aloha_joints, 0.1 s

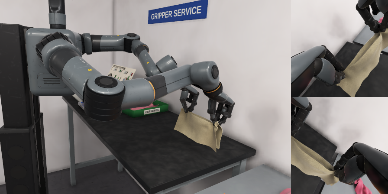R joints 36 62 -33 103 60 -61 20, 647 -264 178, 2 2 -100, 94 34 3, 0, tips 16 36 122, 24 48 124, 6 48 121, -14 43 56. L joints 93 28 -95 95 54 -70 99, 599 -100 176, 1 0 -100, -100 -2 -1, 0, tips 19 -37 122, 24 -52 125, 6 -47 124, -14 -42 56. Torso joints 721. Base. Camera 224 -979 452, 19 95 -24, 98 -19 4
[1.619, 0.492, -1.651, 1.663, 0.943, -1.220, 1.736, 0.00, 0.019, -0.037, 0.122, 0.024, -0.052, 0.125, 0.006, -0.047, 0.124, -0.014, -0.042, 0.056, 0.627, 1.084, -0.577, 1.796, 1.044, -1.058, 0.346, 0.00, 0.016, 0.036, 0.122, 0.024, 0.048, 0.124, 0.006, 0.048, 0.121, -0.014, 0.043, 0.056, 0.721, 0.000, 0.000, 0.000]

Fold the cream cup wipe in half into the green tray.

[1.620, 0.490, -1.647, 1.664, 0.947, -1.225, 1.737, 0.00, 0.021, -0.067, 0.108, 0.022, -0.032, 0.116, 0.006, -0.032, 0.114, -0.013, -0.042, 0.057, 0.621, 1.092, -0.572, 1.804, 1.051, -1.061, 0.344, 0.00, 0.021, 0.063, 0.109, 0.023, 0.030, 0.116, 0.006, 0.040, 0.116, -0.013, 0.043, 0.056, 0.722, 0.000, 0.000, 0.000]
